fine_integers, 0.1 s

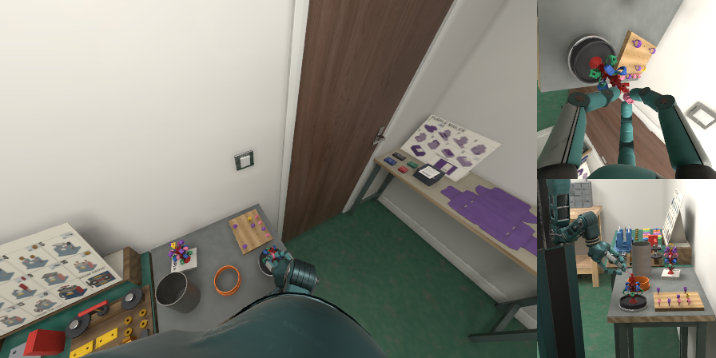R 351 91 167, 53 54 -66, 50 42 75, 15, tips 0 -20 153, 12 7 154, -12 7 153. Base. Head 20 47. Camera 104 27 880, 64 23 -73, 34 -94 0
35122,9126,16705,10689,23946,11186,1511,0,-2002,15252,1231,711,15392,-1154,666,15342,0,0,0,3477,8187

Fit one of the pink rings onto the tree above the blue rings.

34829,7438,15179,9815,24659,10519,58,0,-2018,15257,763,429,15182,-786,385,15148,21,0,2,3502,8204
